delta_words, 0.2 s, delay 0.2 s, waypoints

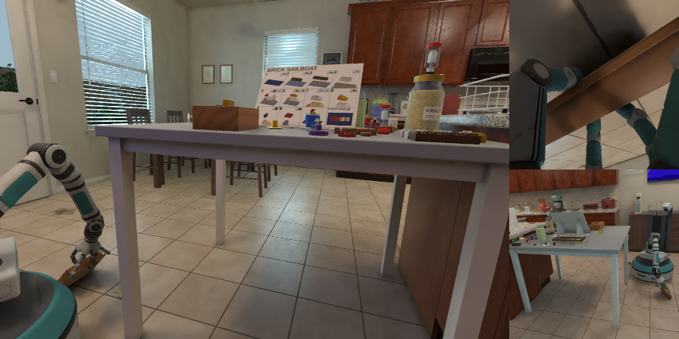R -847 769 1200, -36 93 9, -90 -37 22, 50, tips 0 -34 146, 112 -36 130, 19 26 146, -20 26 146, -113 -36 129. Base. Camera 888, 1 21 98, 100 -3 0

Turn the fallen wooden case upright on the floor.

R right 1 up 5 near 1 tipright 1 open 5t500498500i501500499m501502500r499502500l500499500 B500500500
